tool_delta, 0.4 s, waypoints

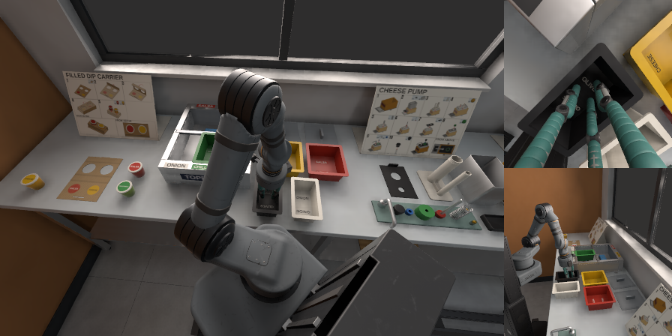R 64 715 434, 0 99 13, 10 -13 99, 33. Base. Head -42 52. Camera 740, 0 79 62, 100 0 0

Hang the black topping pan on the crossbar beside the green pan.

R499499503499500500526 B500500500 E499500
